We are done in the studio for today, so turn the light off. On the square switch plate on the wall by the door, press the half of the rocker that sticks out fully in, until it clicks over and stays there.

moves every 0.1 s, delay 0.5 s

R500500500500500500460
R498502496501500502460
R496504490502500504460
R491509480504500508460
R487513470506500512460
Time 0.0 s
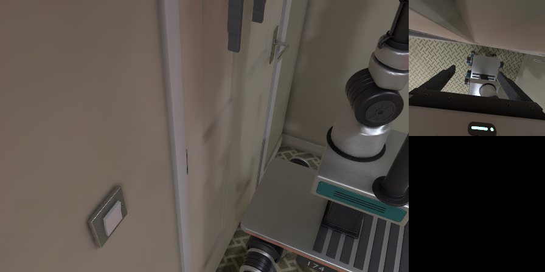C544 R517607437500600500543500590128e602559438

R482517461508500516460
R479520452509500519460
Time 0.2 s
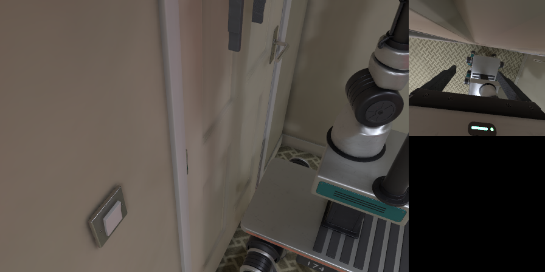C544 R517607437500600500543500590112e602559438

R477522447510500521460
R476523444511500523460
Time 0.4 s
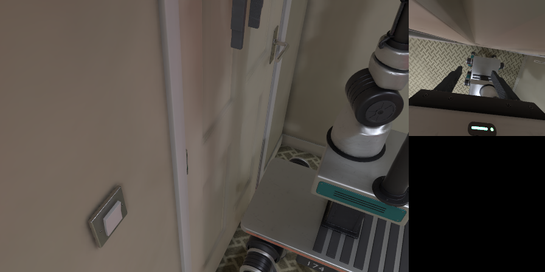C544 R516608436498600501543500590088e603559438

R476523443511500523460
R476522442511499524477
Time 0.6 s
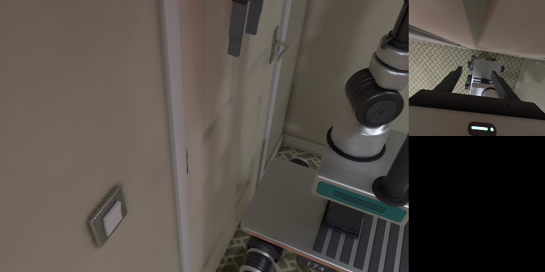C544 R514610431491600505543500590088e605559437

R475521443511499523500
R475521442511499523500e472498494
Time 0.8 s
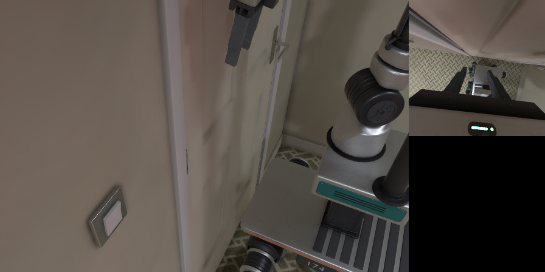C544 R511613424481598510544499590050e608560437

R476521442511499523500
R476521441511499524500
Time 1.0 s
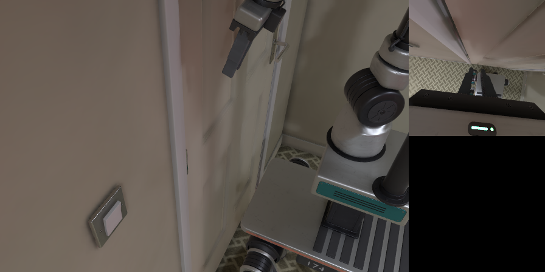C544 R507617415470594516544499590012e610560436

R476520441510499524500
R476519441510499524500
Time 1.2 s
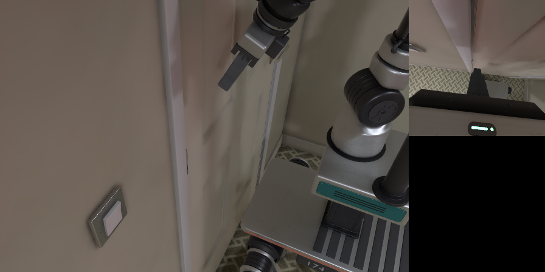C544 R503621406458588522544499590000e610560435

R476518441510499524500
R477518440510499524500
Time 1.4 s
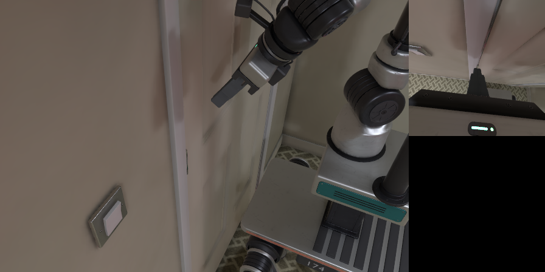C544 R500624397448581527544498590000e606560434

R478518439511499524500
R479518439511499524500
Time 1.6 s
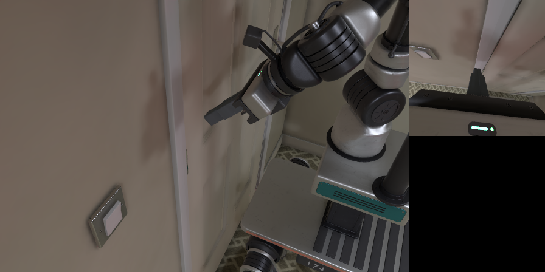C544 R496628388438572532544498590000e598559432

R479518440511499524500
R480518440511499524500
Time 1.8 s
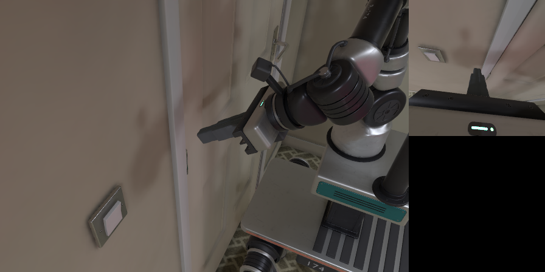C544 R493631379429562535544499590000e588560428

R481517443511500523500
R484516448510500521500e491553433
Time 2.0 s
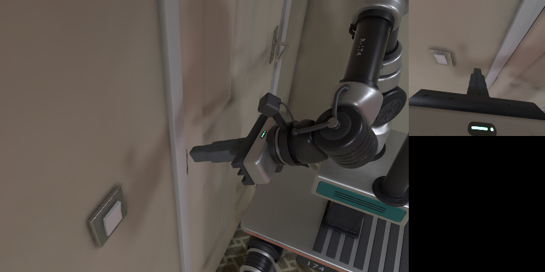C544 R489634369422550538544499590000e576564421

R487513456509499518500e501546443
R490510466507499514500e507535456
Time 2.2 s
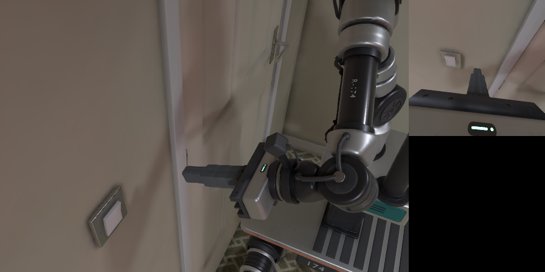C544 R486636360417538541544499590000e566570411

R493506478505499509500e507524471
R496503488502499505500
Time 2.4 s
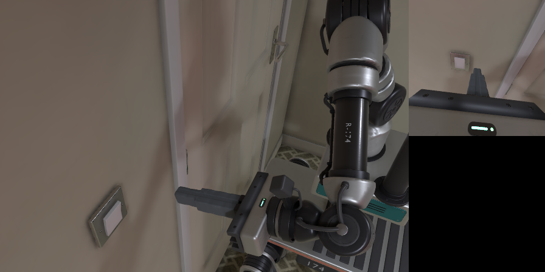C544 R483639350413524542544500590000e559578400

hold
hold
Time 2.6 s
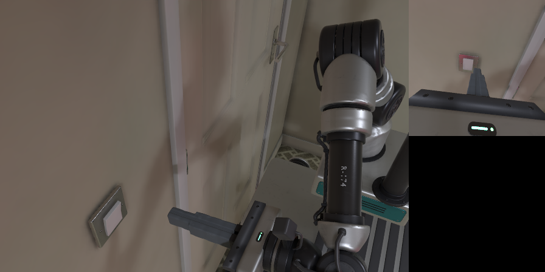C544 R480642342411512544544500590000e556587388

hold
R489500505
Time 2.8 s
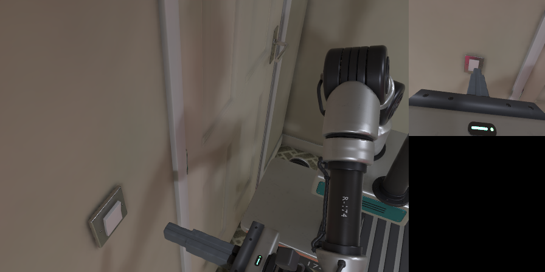C544 R479644337410503544544500590000e557594380

R478500511
R464499517
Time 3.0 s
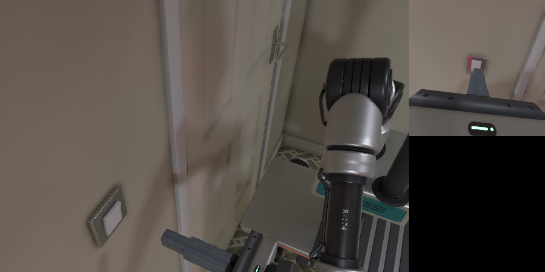C544 R478644335410500544544500590000e558597377

R457499521
R456499521
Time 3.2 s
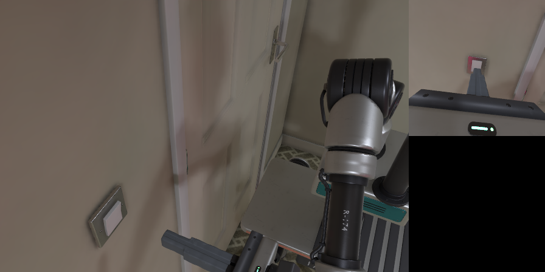C544 R478644335410500543543500590000e558597376

R459499520
R467499516
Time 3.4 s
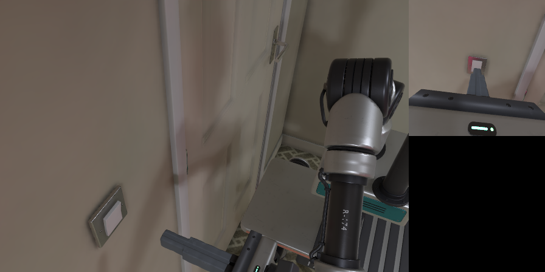C544 R477644335410500543543500590000e558597377

R474500513
R481500510
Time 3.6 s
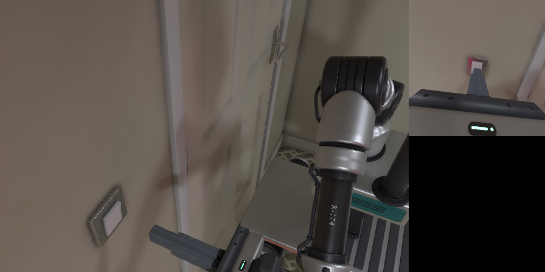C544 R471644338410500543543500590000e557597378

R485500508
R487500506
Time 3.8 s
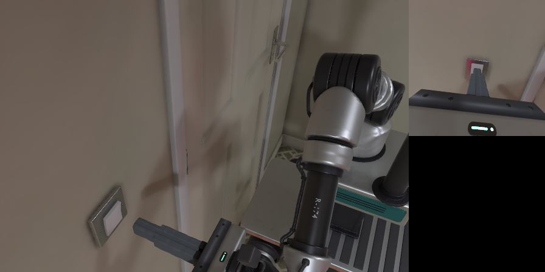C544 R464644341410500543543500590000e554597380

R489501505
R491501504
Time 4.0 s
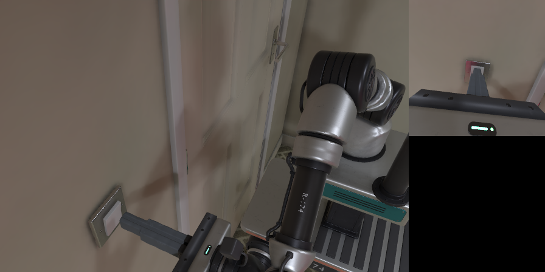C544 R459644344410500543543500590000e552597381

hold
hold
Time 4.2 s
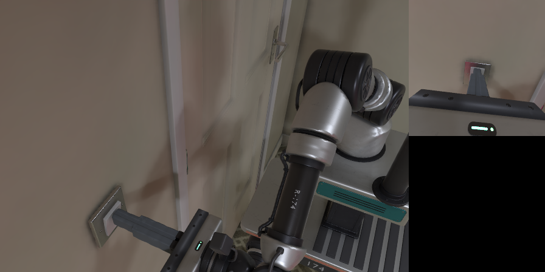C544 R456644345410500543543500590000e551597382

R500501500
R511501494500500501540
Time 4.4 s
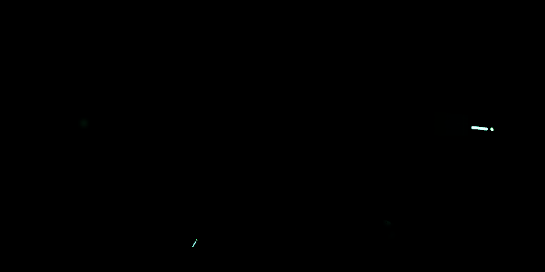C544 R454644346410500543543500590000e550597383

R530501485500500501540
R549501475500500500540
R561500470500500500540
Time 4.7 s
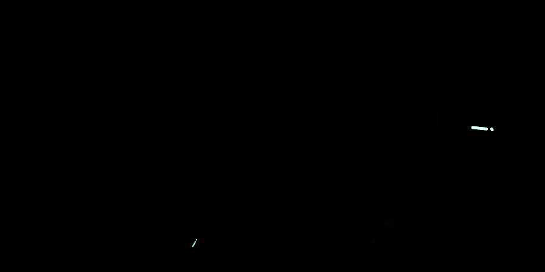C544 R454644346410500543543500590000e550597383

R561500470500500500540
R554500473500500500540
